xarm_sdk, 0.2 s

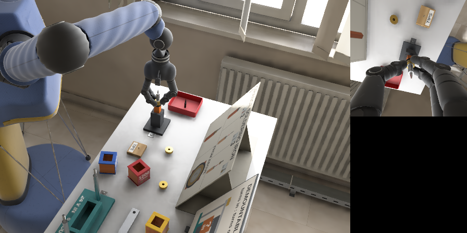R 562 -308 138, 0 -1 -100, -96 28 0, 6, tips 0 -14 176, 15 14 177, -15 15 177. Camera 409 -1487 1182, 13 71 -69, 99 -13 5
arm.set_servo_cartesian([561.8, -307.6, 138.3, 180.0, -0.4, -106.0])
arm.set_gripper_position(35)
arm.move_thumb(0.0, -14.2, 175.6)
arm.move_index(15.2, 13.8, 176.9)
arm.move_middle(-15.2, 15.5, 177.3)

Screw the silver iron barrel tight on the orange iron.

arm.set_servo_cartesian([561.5, -308.0, 138.0, 179.9, -0.4, -130.0])
arm.set_gripper_position(0)
arm.move_thumb(0.0, 8.2, 164.7)
arm.move_index(15.2, -2.8, 170.0)
arm.move_middle(-15.2, -3.3, 169.6)
